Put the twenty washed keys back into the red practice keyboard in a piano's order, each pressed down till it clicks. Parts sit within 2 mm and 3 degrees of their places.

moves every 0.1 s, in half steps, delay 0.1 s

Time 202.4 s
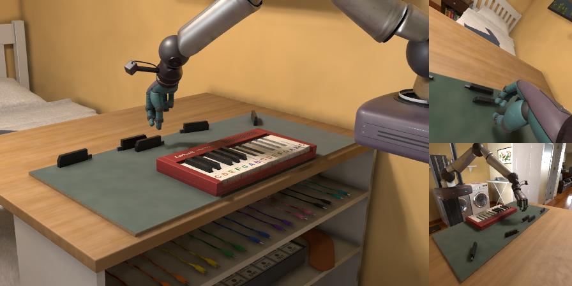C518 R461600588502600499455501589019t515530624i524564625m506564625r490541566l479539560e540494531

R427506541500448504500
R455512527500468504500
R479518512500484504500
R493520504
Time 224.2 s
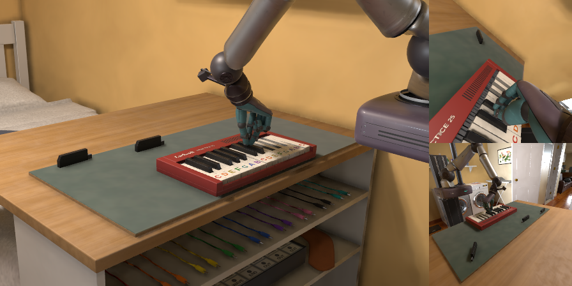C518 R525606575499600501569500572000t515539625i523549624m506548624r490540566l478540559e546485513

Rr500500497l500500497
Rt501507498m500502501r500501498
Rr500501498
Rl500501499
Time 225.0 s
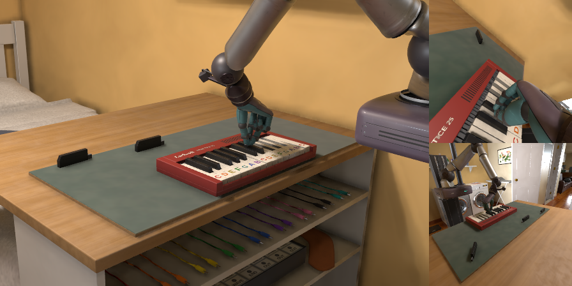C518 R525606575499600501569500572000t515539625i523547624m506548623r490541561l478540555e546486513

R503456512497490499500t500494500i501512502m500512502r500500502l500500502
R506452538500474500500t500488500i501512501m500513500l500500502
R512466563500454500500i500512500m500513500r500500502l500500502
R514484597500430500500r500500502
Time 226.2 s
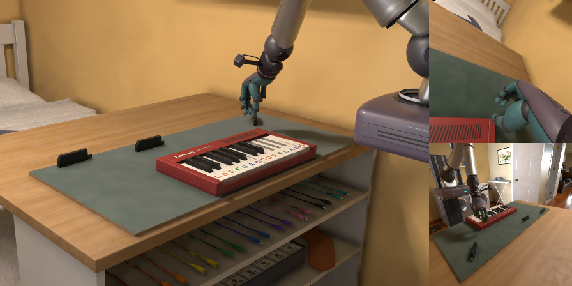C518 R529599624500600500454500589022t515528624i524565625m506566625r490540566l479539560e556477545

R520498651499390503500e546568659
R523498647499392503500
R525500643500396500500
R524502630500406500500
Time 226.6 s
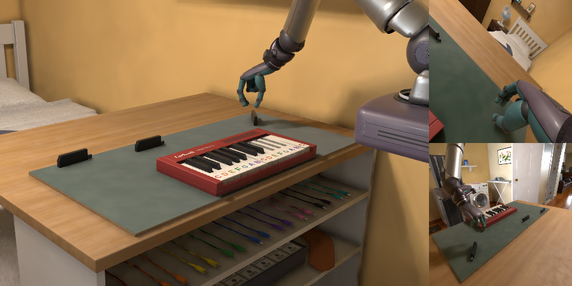C518 R531599650500600500410500544022t515528624i524565625m506566625r490540566l479539560e564486572

R521504613500418500500
R518512580500440500500
R512518551500460500500
R507522524
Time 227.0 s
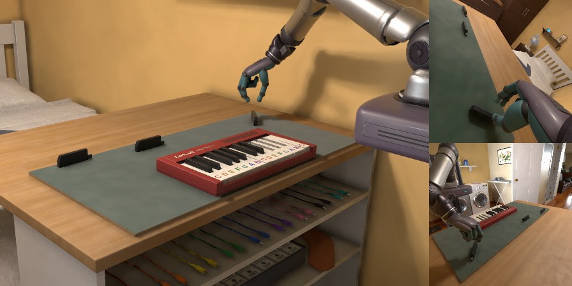C518 R534600668500600500400500501022t515528624i524565625m506566625r490540566l479539560e571506592

R503522510
R501516502
R500510500
hold
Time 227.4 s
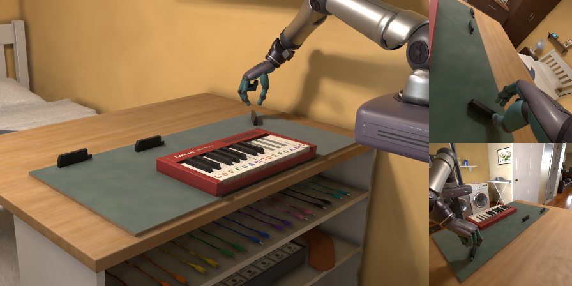C518 R535604670500600500400500495022t515528624i524565625m506566625r490540566l479539560e573514596

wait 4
R501500497
R500500496
hold
hold
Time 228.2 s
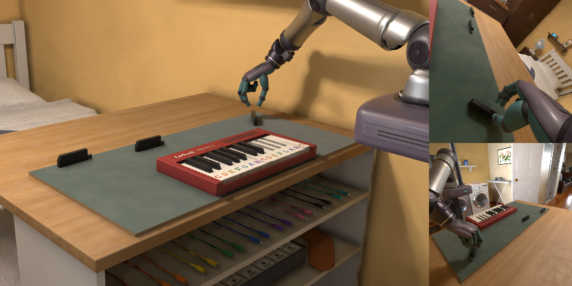C518 R534604670500600500400500496022t515528624i524565625m506566625r490540566l479539560e573514596

hold
R504506491
R504516484
R504528479
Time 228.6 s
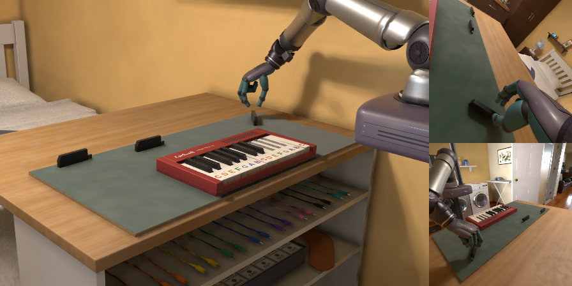C518 R534605669500600500400500496022t515528624i524565625m506566625r490540566l479539560e573514596

R505534481
R503534486
R502528492t500505500i500496500m500496500
R500518496
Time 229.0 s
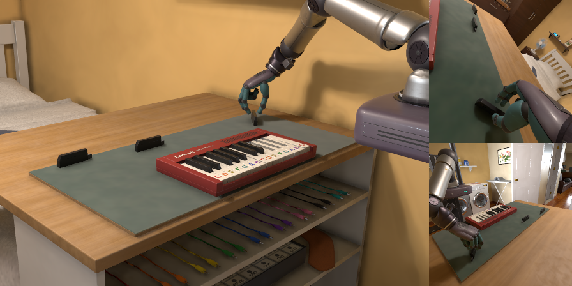C518 R535610667500600500400500496022t515528624i524565625m506566625r490540566l479539560e572515596

R501510497i500496500m500495500
Rt500504500i500495500m500495500
Rt500504500m500495500
Rt500504500i500495500m500495500
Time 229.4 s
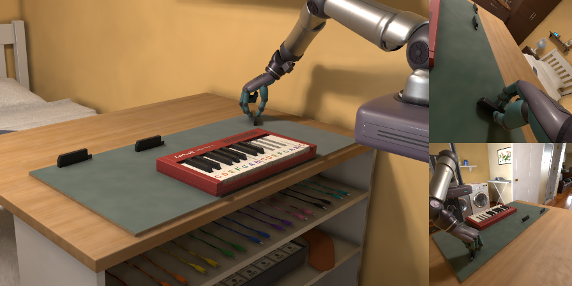C518 R535612666500600500400500496010t515534624i524559625m506559625r490540566l479539560e572516596

Rt500499500i500495500m500498500
Rt500503499i500499499
Rt501509497i499498498m500498498r500500498l500500499
Rt501515495i499497498m500496497r500500497l500500497
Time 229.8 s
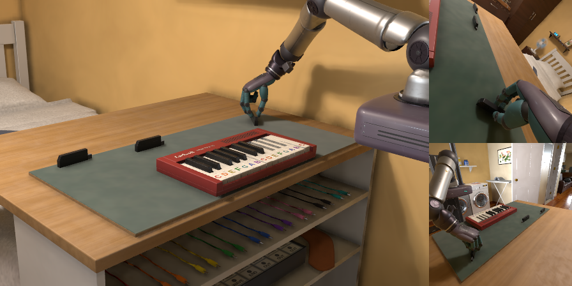C518 R535612666500600500400500496009t515534625i524557625m506557626r490540566l479539560e572516596

Ri499495498m500495497l501500497
Rt501512496i499494498r500500497
Rm499494498r500500497l501501497
R501492497
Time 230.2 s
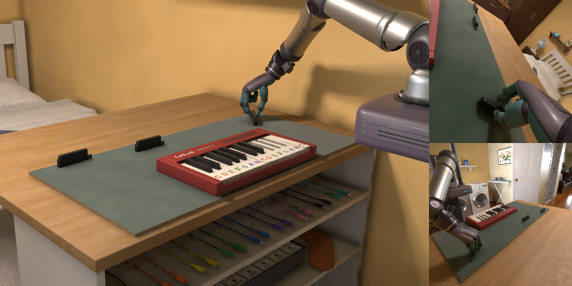C518 R535613666500600500400500496006t515536624i524558625m507558625r490540562l479539556e572516596

R501482497r500500497l500500498
R501458497r500500497l500500498
R501426495500498500500
R500412481500494500500
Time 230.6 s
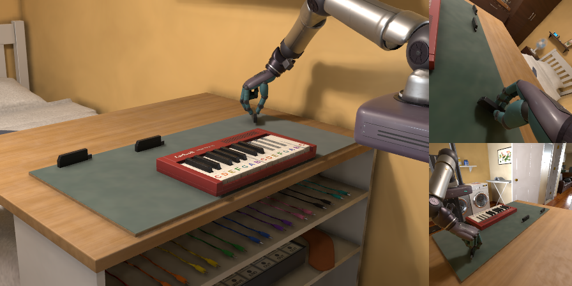C518 R535609666500600500400500496006t515536624i524558625m506557625r491540559l479540553e572514596

R501422460500490500500r499501498l500501498
R502448429498482501500
R500474395498474501500e489428455
R497488367500466500500r500502499l500501499
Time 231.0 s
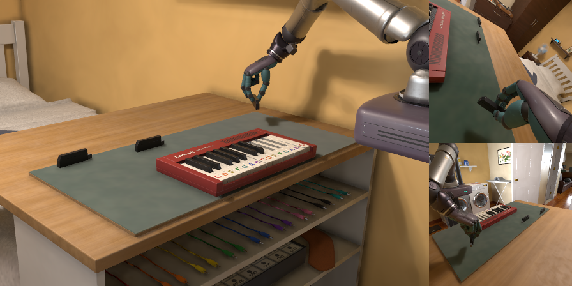C518 R535597659500600500401500489006t515536624i524558625m506557625r490541557l479541551e571504590

R499496347500460500500
R498498336500456500500
R500498332499456498500
R499498331499456498500
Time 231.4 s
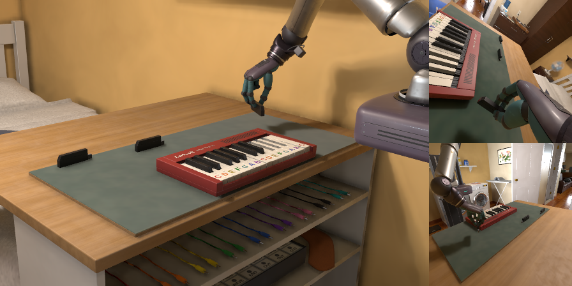C518 R534596634499600501406500467006t515536624i524558625m506557625r490542556l478542551e568490580

R499500331497456499500
R498500333498456501500
R500500339498458501500
R502500355499462498500
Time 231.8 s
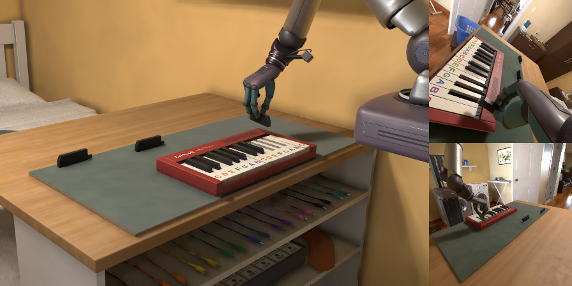C518 R534596606499600500417500444006t515536624i524558625m506557625r490542556l478542551e566480568

R501502376499468498500
R502508406499474498500
R500516434498482501500
R502524461
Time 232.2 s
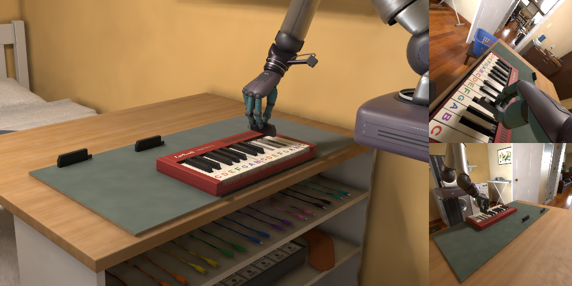C518 R534597586500600500429500430006t515536624i524558625m506557625r490542556l478542551e566475559

R502528480500496500500
R502526492500498500500
R502518496
R503510501
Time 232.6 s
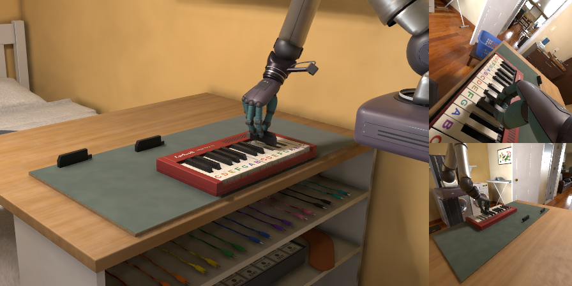C518 R534602582500600500431500428006t515536624i524558625m506557625r490542556l478542551e564476559

R503504501
hold
hold
hold
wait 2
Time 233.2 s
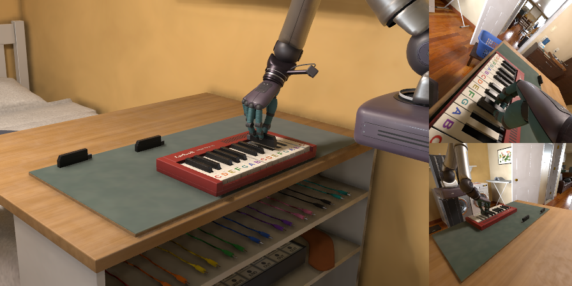C518 R534603582500600500431500428006t515536624i524558625m506557625r490542556l478542551e563477560

R503498501e506500506
hold
hold
hold
R500500504499498505500
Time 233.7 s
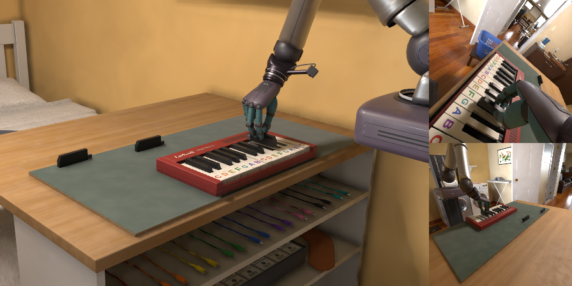C518 R534603582500600500431500428006t515536624i524558625m506557625r490542556l478542551e564477561

R497500507498496513500t500511497m500494497r500501500
R499500505502496515500
R503500501506496515500
R505502497509498511500
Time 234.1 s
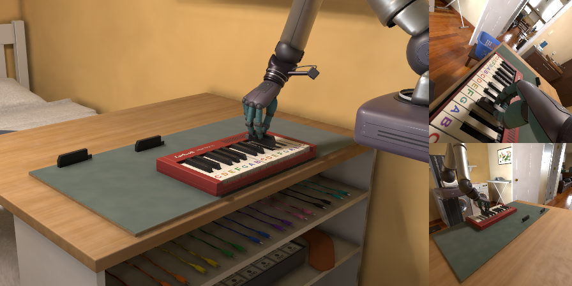C518 R533603583495600499432496427006t515536624i524557625m506557625r490543556l478542551e565477563

R505504497508500509500
R505508497506500506500
R505510497
R507512496
